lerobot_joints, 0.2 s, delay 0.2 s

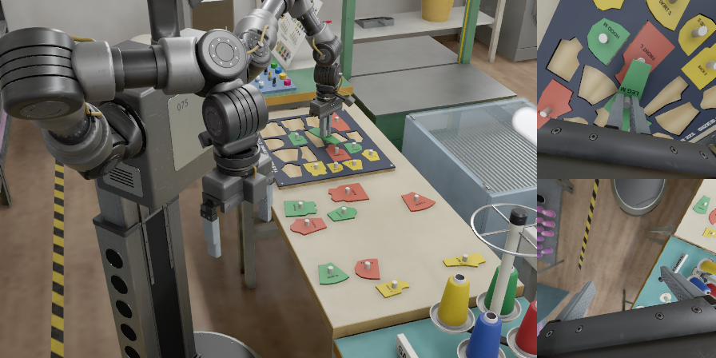R joints 147 37 -124 115 -76 41 167, 439 -295 435, 0 0 -100, 13 99 0, 110. L joints 45 114 -106 105 -30 4 -114, 79 689 66, 0 0 -100, -24 -97 0, 12. Torso joints 781. Base. Camera 910 -931 1033, -46 71 -54, 84 54 -1
{"right_j1.pos": 147.3, "right_j2.pos": 37.0, "right_j3.pos": -124.5, "right_j4.pos": 115.2, "right_j5.pos": -75.8, "right_j6.pos": 41.2, "right_j7.pos": 167.1, "right_grip.pos": 100, "left_j1.pos": 45.4, "left_j2.pos": 114.2, "left_j3.pos": -106.3, "left_j4.pos": 104.7, "left_j5.pos": -30.3, "left_j6.pos": 4.0, "left_j7.pos": -113.9, "left_grip.pos": 11, "t1.pos": 780.7, "forward.pos": 0.0, "left.pos": 0.0, "turn_left.pos": 0.0}

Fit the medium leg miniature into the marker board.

{"right_j1.pos": 147.3, "right_j2.pos": 36.9, "right_j3.pos": -124.5, "right_j4.pos": 115.2, "right_j5.pos": -75.8, "right_j6.pos": 41.2, "right_j7.pos": 167.1, "right_grip.pos": 100, "left_j1.pos": 42.6, "left_j2.pos": 114.5, "left_j3.pos": -111.8, "left_j4.pos": 100.1, "left_j5.pos": -22.6, "left_j6.pos": 8.4, "left_j7.pos": -133.4, "left_grip.pos": 0, "t1.pos": 780.7, "forward.pos": 0.0, "left.pos": 0.0, "turn_left.pos": 0.0}
